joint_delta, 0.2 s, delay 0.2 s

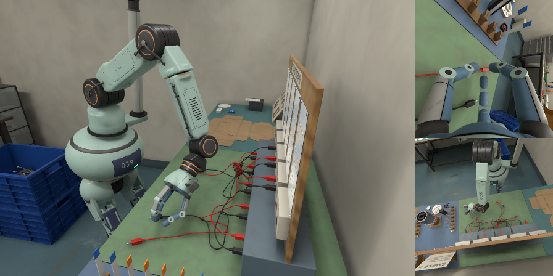R joints -1 47 105 109 -58 34, 450 -194 78, -5 -80 -60, -88 -25 40, 22, tips 0 -19 147, 16 10 146, -16 9 146. Torso joints 283. Base. Camera 860 -543 556, -52 75 -40, 82 57 -1

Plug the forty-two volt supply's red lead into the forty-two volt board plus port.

R524551398659444472501t500499500i500501500m499500500 B500500500
